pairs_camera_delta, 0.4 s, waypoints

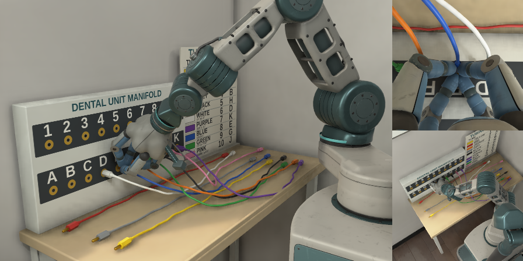R -168 82 944, -57 60 56, -82 -42 -40, 7, tips 0 -16 155, 13 0 155, 0 10 153, -8 0 152. Camera 1212, -1 -97 -23

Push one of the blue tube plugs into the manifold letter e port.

position x=-10 y=-4 z=+9 rotation rx=+0.2 ry=+0.4 rz=+0.1 grip=-7 thumb thumb_x=+0 thumb_y=+20 thumb_z=-12 index index_x=-29 index_y=+0 index_z=-21 middle middle_x=+0 middle_y=-24 middle_z=-17 ring ring_x=+23 ring_y=+0 ring_z=-17
